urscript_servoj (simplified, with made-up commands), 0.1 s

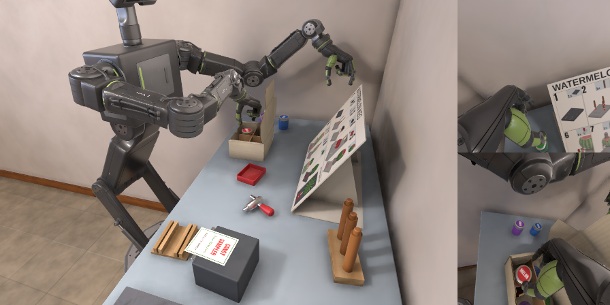R joints 79 -2 -88 98 59 -61 48, 345 216 108, -12 7 -99, 52 85 0, 31, tips 16 15 124, 15 78 125, 7 44 74, -10 40 66, -22 40 59. L joints 65 31 -12 69 39 -88 23, 660 352 254, 13 -33 -93, -96 -27 -4, 38, tips 15 -10 124, 15 -83 125, 6 -43 75, -10 -40 66, -21 -39 59. Torso joints 448. Base. Camera 778 -726 571, -42 75 -51, 89 46 -5
right: servoj([1.3782, -0.0313, -1.5419, 1.7087, 1.0271, -1.0663, 0.8388])
right: rq_move(171)
right: set_thumb([0.016, 0.015, 0.124])
right: set_index([0.015, 0.078, 0.125])
right: set_middle([0.007, 0.044, 0.074])
right: set_ring([-0.010, 0.040, 0.066])
right: set_little([-0.022, 0.040, 0.059])
left: servoj([1.1340, 0.5473, -0.2016, 1.2065, 0.6820, -1.5327, 0.3993])
left: rq_move(154)
left: set_thumb([0.015, -0.010, 0.124])
left: set_index([0.015, -0.083, 0.125])
left: set_middle([0.006, -0.043, 0.075])
left: set_ring([-0.010, -0.040, 0.066])
left: set_little([-0.021, -0.039, 0.059])
set_torso([0.448])
set_base([0.000, 0.000, 0.0000])

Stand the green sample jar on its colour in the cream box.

right: servoj([1.3772, -0.0315, -1.5428, 1.7079, 1.0263, -1.0655, 0.8385])
right: rq_move(172)
right: set_thumb([0.016, 0.014, 0.124])
right: set_index([0.015, 0.078, 0.126])
right: set_little([-0.021, 0.040, 0.059])
left: servoj([0.9938, 0.5856, -0.1777, 1.2670, 0.6771, -1.4585, 0.4706])
left: rq_move(155)
left: set_little([-0.021, -0.040, 0.059])
set_base([0.000, 0.000, 0.0003])
